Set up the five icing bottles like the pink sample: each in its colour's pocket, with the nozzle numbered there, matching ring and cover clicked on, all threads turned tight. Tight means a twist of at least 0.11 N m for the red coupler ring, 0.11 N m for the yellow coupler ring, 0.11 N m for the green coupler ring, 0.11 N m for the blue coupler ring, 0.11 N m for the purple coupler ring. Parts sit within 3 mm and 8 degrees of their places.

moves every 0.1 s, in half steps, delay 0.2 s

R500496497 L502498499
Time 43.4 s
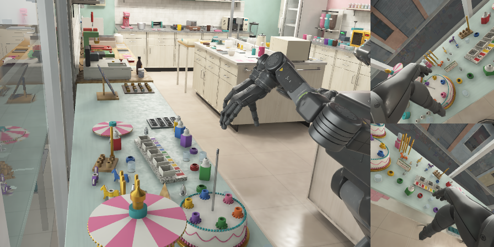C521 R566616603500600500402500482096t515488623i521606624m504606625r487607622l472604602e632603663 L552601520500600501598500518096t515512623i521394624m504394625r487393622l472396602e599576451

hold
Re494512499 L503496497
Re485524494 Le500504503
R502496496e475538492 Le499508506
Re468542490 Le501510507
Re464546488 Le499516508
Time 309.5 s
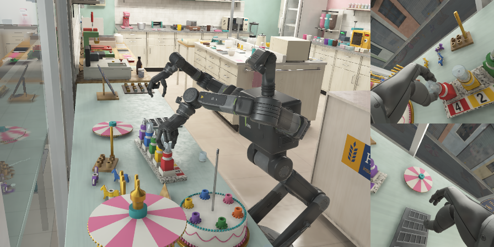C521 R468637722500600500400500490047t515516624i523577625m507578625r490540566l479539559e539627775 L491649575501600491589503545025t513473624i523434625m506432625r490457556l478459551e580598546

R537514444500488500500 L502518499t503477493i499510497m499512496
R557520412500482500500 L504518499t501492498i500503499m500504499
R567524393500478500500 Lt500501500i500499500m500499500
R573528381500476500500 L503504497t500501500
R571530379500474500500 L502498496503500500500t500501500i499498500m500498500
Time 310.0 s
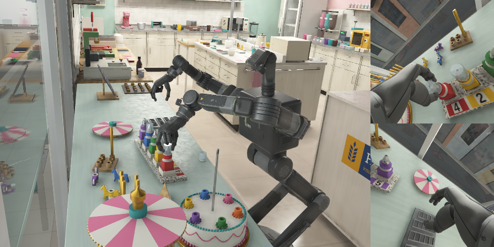C521 R476640710500600500402500481047t515516624i523577625m507578625r490540566l479539559e538626774 L491651575501600492589503545027t513474624i524434625m506431625r490457556l478459551e580598547

R571530379500474500500e463460468 L502470496508500501500t500501500i500497500m500497500
R573530381500474500500e458450459 L507440489517498502500t501506500i500494500m500495500r500501501l500501501
R575526381497476500500 L530426470515488503500t502510500i500491501m500493500r500501502l501502503
R577528380499474498500 L561438445507476502500t502503500i500497501m500499500r500502506l500502505
R576528378499474498500 L586462419501464502500t501503500i500496500m500498500r500501504
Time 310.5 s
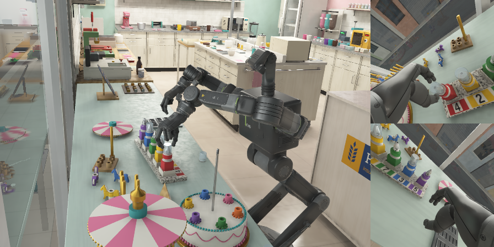C521 R493648680500600501408500461047t515516624i523577625m507578625r490540566l479539559e530617767 L491645574500600499589500546037t513479624i523428625m506426625r490458557l478459551e581597546

R574530379500474500500e439444400 L598486401500456500500l500500502e582492458
R573530381498476501500e442446389 L600500392500454500500t500501500r500500502l501500502e585500458
R574530379498476501500e447452376 L600498389499452498500m500499500e585504461
R575528381497474500500e452462363 L599498387499452498500r500500502e583514465
R574528382499474498500e461472358 L596500387499452498500r500500502l500500502e578518469
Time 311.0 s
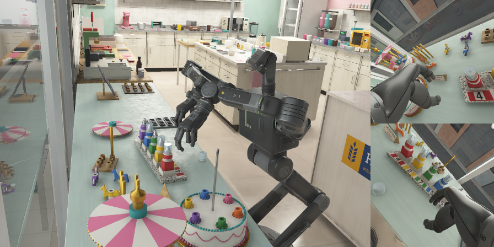C521 R511656650500600501419500442047t515516624i523577625m507578625r490540566l479539559e515603745 L512638552499600500569501573046t514484624i523423625m506423625r490459562l479461557e599594536

R571528385499476498500e471482355 L594500384500452500500r500500502e576522473
R567530393499478498500e480494363 L589500385502454499500r500500502l500500502e570526478
R553532417498482501500e489506392 L588498383499452498500e563524482
R535532448498488501500e493512428 L584498384499452498500m500499500r500501501e555526485
R515522477 L579496383499452498500e545524489
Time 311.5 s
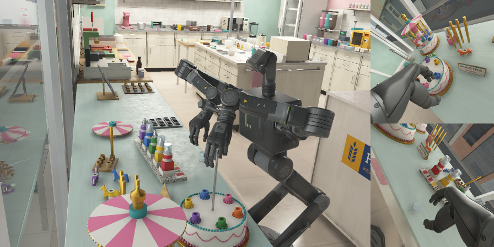C521 R528664622500600501432501426047t515516624i523577625m507578625r490540566l479539559e506597710 L535639523499600501534500594046t514484624i523423625m506423625r490459565l479461559e619599528

R505510496499498498500 L578496381499454498500e538520492
L576498378499454498500
L576498375499452498500
L570500375499454498500
L566504376497454500500e493506498
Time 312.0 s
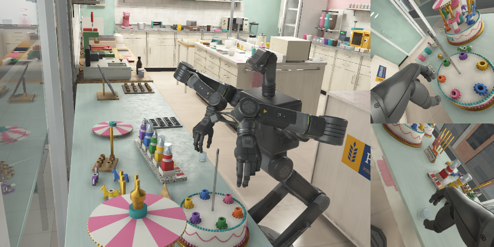C521 R531668617500600500435500424047t515516624i523577625m507578625r490540566l479539559e505599701 L555639492500600501494499600047t514484624i523423625m506422625r490460566l479461560e630605526

L559534386497458500500e486510496
L549566402497464500500e485518494
L537602423497472500500
L525614443498480501500
L515606464498488501500
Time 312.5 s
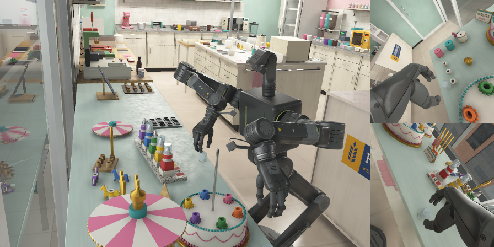C521 R531668617500600500435500424047t515516624i523577625m507578625r490540566l479539559e505599701 L569648464500600500460500592047t514484624i523423625m506422625r490460566l479461560e629609525

L509578482498492501500
L503540495
L501512502
hold
hold
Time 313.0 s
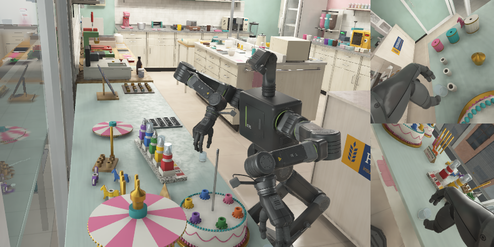C521 R531667617500600500435500424047t515516624i523577625m507578625r490540566l479539559e505599701 L572668457500600500452500588047t514484624i523423625m506422625r490460566l479461560e627616523

hold
R501498502
hold
R499498506 L498494504
hold
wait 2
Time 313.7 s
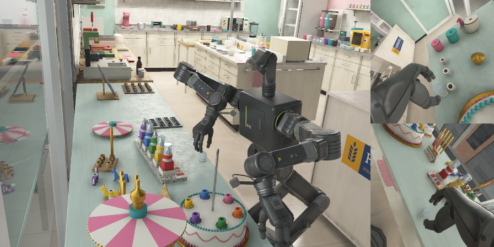C521 R531667617500600500435500424047t515516624i523577625m507578625r490540566l479539559e505599701 L572668457500600500452500588047t514484624i523423625m506422625r490460566l479461560e627617523

hold
R500512503t500502500i500499500 L501512504t501498500m500501500
R498528504t501507500i500497500m500498500r500500499l500501499 L501526507t501493499i500503500m500503499r500500499l500500499
R499540506t500505500i500496500m500496500r500500501l501500500 L501538507t500496500i500505500m500505500r499500500l501500500
R501538504t500504500i500495500m500496500r500500501 L500536503t500497500i500502500m500502500
R503530503t500504500i500495500m500496500l500500501 L501526502t500500501i500501500m500501500r500500501
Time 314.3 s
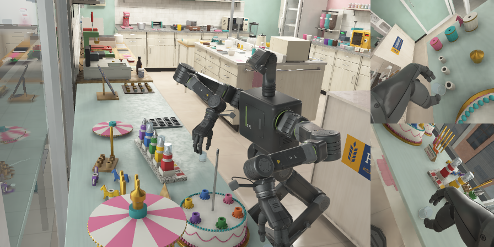C521 R530671617500600500435500424041t515520624i523575625m507576625r490540565l478539559e504601701 L572671457500600500452500588041t515480624i523424625m506424625r490460565l479461559e627617522

R501520502i500495500m500496500 L503516503t500497500i500504500m500505500
Rt500504500i500495500m500496500 Lt500496500m500505500
Rt500504500i500495500m500496500 Lt500495500i500504500m500505500
Rt500499500i501500500m500496500 Lt500496500i500504500m500505500
Ri500501500m500496501 Lt500501500i500504500m500505500
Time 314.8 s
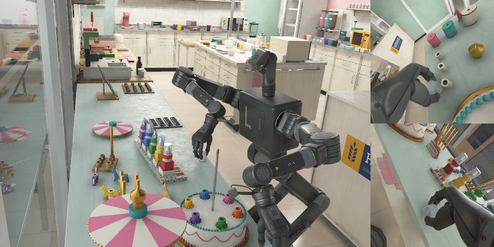C521 R531677617500600500435500424030t515524624i523568626m507570625r490540567l478539560e503605699 L572677457500600500452500588031t515476624i523430625m506430625r490460566l479461560e627620522

Rt500504499i500498499m499500500r500500499 Lt500498500i501500500m500501500
R498494504t500511498i499495499m500499499r500500498l501500498 L500492503t500491498i500501500m500502499r500500499l500500499
R492470506i499495499r500500497e507478515 L500466503t501485496i499504499m500503498r500500497l500500497
R482442512498502501500t501510498i499494499m500496498r500500497l501500497e512464534 L500432503t501484496i499507498m500507497
R454418525498504501500r500500497e516460567 L496398508500502500500t501486497r500500497l501500497
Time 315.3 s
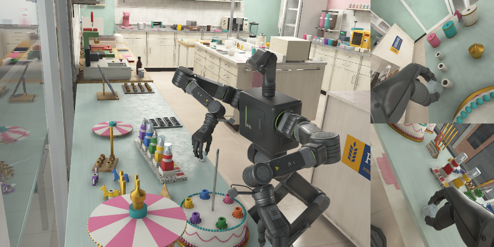C521 R530676618500600501435501424028t515525624i524568625m506569625r490540565l479539559e503605699 L572676457500600500452500588028t515474624i524431626m506431626r490460566l479461559e627620522

R425414541500506500500t502510498r500500497l501500497 L493380516500504500500i499508498m499509497r500500497l501499497
R403418552500508500500r500500497 L483370532499510498500t501491498i499505499m499506498r500500497
R394426554500508500500t501511498i499494499m500496499r500500497l500500498 L473370549499516498500t501490498r500500497l500500498
R391432553500510500500r500500497l500500498 L456396575500528500500t501488497r500499497l500500498
R391436553500510500500i499493498m500495499l500500498e519502567 L441432598500536500500t501487497i499506499m500507498l500500498
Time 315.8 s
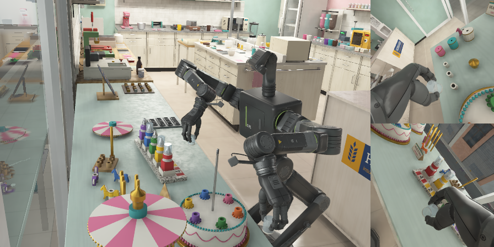C521 R514658626500600500432500427027t515525624i523567625m506568625r490540561l480539555e506598717 L569650461500600500456500590027t515474624i524432625m506432625r490460561l479460554e627613523

R388436556500510500500t501512497i499492498r500501498l500501498 L428464617500542500500t501485496i499507498r500499498l500499498
R387438557500508500500t501513497m500494498 L424482625502544499500e494484505
R388444559501508502500t502514496l500501499 L423492626502546499500r499499498l500499499e487482506
R383448560500510503500r499501499l500501499 L421494627502546499500t501486496l500499499e478480508
R385462559500510503500 L421494627501546502500e469484507
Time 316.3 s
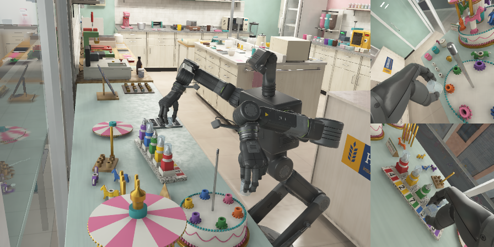C521 R486642639501600500426501433027t515526624i523567625m507568625r490541557l479540552e510600734 L553638487500600499487501599027t515473624i524432625m506432625r490459557l479459552e627607525

R389478558500510500500 L423494626501546502500r500498499e459480510
R412496547500508500500r500502499l500501500 L421492627501546502500e453478513
R440512531500506500500 L423494626503546500500e446476516
R471512516 L425494626503546500500t500487497i499506499e441476520
L425492626501546502500t500486497e437476524
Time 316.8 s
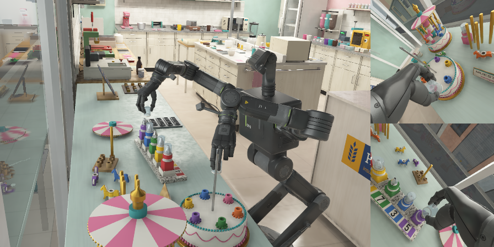C521 R461637652501600500421501438027t515526624i523567625m507568625r490542556l478542551e511603738 L534637518500600499526501596027t515473624i524432625m506432625r490457556l478459551e619602527

L424492625500546500500t500488497e430478529
L423492623500546500500t501487497e430480532
L423494623501546502500t501486496i500507498e424484537
L424494625501544502500e427486540
L426494624501544502500m500508497e423490545
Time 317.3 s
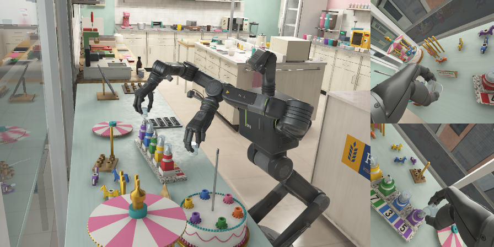C521 R458638653500600500421500439027t515526624i523567625m507568625r490543556l478542551e511604738 L514635549501600499562500579027t515474624i523432625m506432625r490457556l478459551e603596534

L426492624501546502500e423492551
L424492625501546502500e422500554
L424492622501546502500e423500561
L424496622500546500500
L428494614501542502500
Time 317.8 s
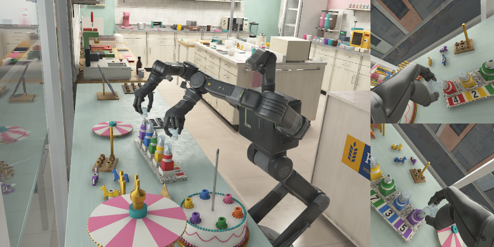C521 R458638653500600500421500439027t515526624i523567625m507568625r490543556l478542551e511604738 L495634580500600500587500549026t514474624i524433625m506432625r490457556l478459551e584593546

L442494597501534502500
L458494571501526502500
L480496535500514503500t502485497
hold
L503498497
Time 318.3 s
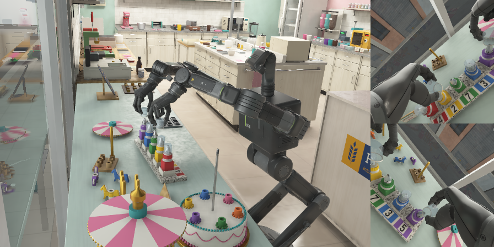C521 R458638653500600500421500439027t515526624i523567625m507568625r490543556l478542551e511604738 L480633605501600500598499521026t514474624i524433625m506432625r490457556l478459551e568596561

hold
hold
hold
hold
R503496497 L505498496
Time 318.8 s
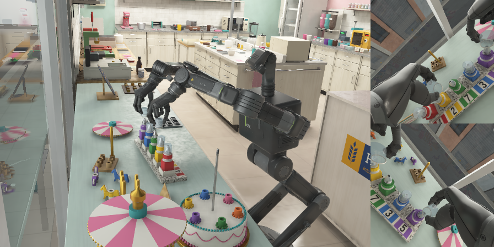C521 R458638653500600500421500439027t515526624i523567625m507568625r490543556l478542551e511604738 L479633605500600500598500520026t515474625i524433625m506432625r490457556l478459551e567596562

R505496496 L506498495
hold
hold
hold
R503510500
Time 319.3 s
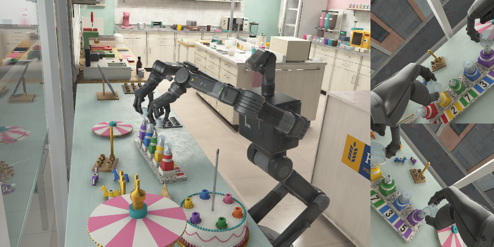C521 R458638653500600500421500439027t515526624i523567625m507568625r490543556l478542551e511604738 L480634605500600500598500520026t515474625i524433625m506432625r490457556l478459551e567596561

R506524501t502520494i499488496m499490496 Lt503485496i498506499
R506536501t503526491i499485495m499488495
R503538500t503527491m499488495
R502534499m500488496
R502528499t503527491 Lt500490498i500505499m500505499
R504520499
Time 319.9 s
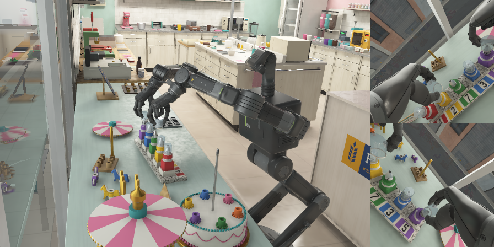C521 R458644653501600500421500439025t515526624i525566625m506567624r490543556l478542551e510607739 L480633605500600500598500520027t516473625i523432625m506432625r490457556l478459551e567596561

R504518499
R503514500
R502516499
R503520500
R503528500
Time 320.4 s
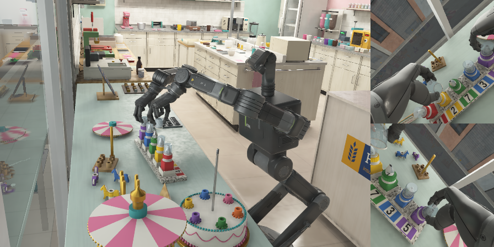C521 R458650653500600500421500439025t514526624i525566625m507567625r490543556l478542551e510609740 L480633605500600500598500520027t516474625i524432625m506432626r490457556l478459551e567596561

R503532500e500506503
R501536502e498504501 Le503494503
hold
R501532502503500497500
R501520502
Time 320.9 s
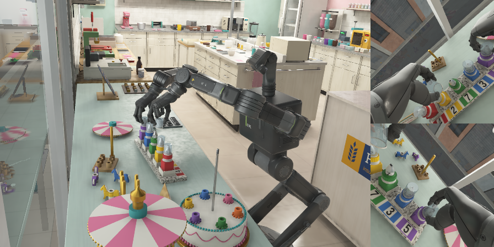C521 R459651653499600499421498439025t514526624i525565624m507567624r490543556l478542551e510609740 L480634605500600500598500520027t516474625i524432625m506432626r490457556l478459551e567596562

R501508502
R501498502
R503490500
R503484500t503529490
R504480499 Lt499490497
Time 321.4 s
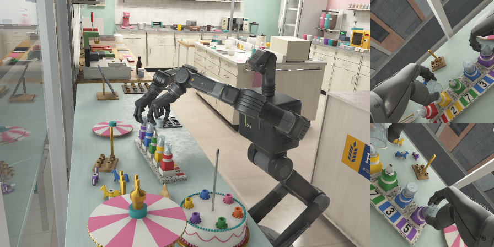C521 R458651653500600499421499439025t514526624i525565624m507567624r490543556l478542551e510609740 L480634605500600500598500520027t516474625i524432625m506432626r490457556l478459551e567596562

R506480501
hold
hold
hold
R502508499 Lt502488497i499505498m500507497
